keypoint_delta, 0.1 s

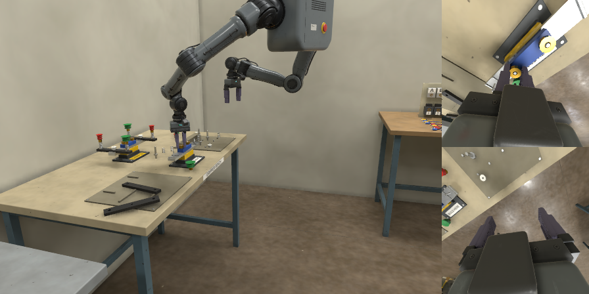R 63 273 1924, 0 100 0, 66 0 75, 94. L -213 447 1597, 0 100 0, 97 0 24, 24. Base. Camera 544, -1 28 96, 100 3 0

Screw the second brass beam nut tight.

R500500500 L500500500486500483514500517 B500500500
